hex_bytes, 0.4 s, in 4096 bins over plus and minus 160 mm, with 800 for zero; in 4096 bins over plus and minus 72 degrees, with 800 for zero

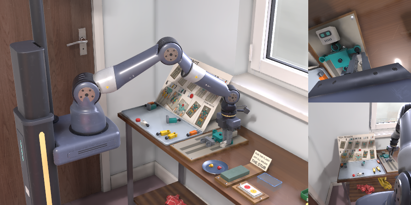R 322 998 1824, 0 100 0, 54 0 -84, 15. Base. Camera 1032, 0 41 91, 100 0 0

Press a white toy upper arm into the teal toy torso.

80C7FF7C1800800800FFE800800800
